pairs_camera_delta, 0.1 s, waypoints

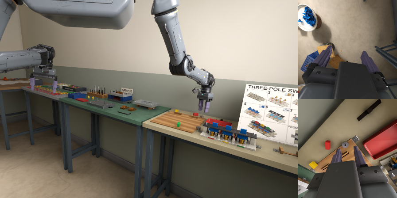R 374 74 1061, -5 98 20, 47 20 -86, 40. L -598 -57 880, -26 92 29, 89 11 44, 94. Base. Camera 334, 5 -98 -21

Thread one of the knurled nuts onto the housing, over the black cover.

R: position x=-1 y=+4 z=+9 rotation rx=+0.2 ry=-2.4 rz=-0.8 | L: position x=-1 y=+1 z=+0 | base forward=+0 left=+0 turn_left=+0.0
